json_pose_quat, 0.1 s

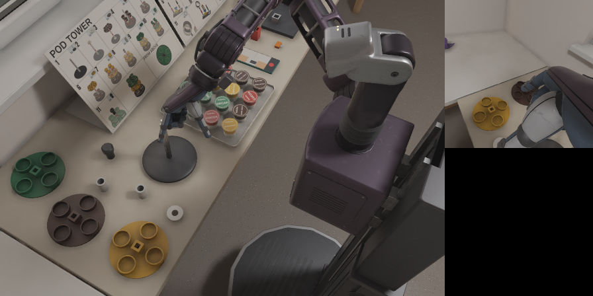R 365 85 315, -30 40 -86, 80 60 0, 61, tips 13 -11 103, 13 89 104, 5 37 63, -8 34 56, -18 33 50. Base. Camera 53 465 999, 28 -48 -83, -87 -50 0
{"arm": {"position": [0.365, 0.085, 0.315], "rotation": [0.233, -0.433, -0.863, -0.116], "gripper": 0.061, "thumb": [0.013, -0.011, 0.103], "index": [0.013, 0.089, 0.104], "middle": [0.005, 0.037, 0.063], "ring": [-0.008, 0.034, 0.056], "little": [-0.018, 0.033, 0.050]}, "base": [0.000, 0.000, 0.000]}

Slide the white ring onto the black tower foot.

{"arm": {"position": [0.364, 0.085, 0.316], "rotation": [0.232, -0.432, -0.863, -0.117], "thumb": [0.013, -0.010, 0.103], "index": [0.014, 0.089, 0.104], "ring": [-0.008, 0.033, 0.056], "little": [-0.017, 0.032, 0.051]}, "base": [0.021, 0.017, 0.011]}
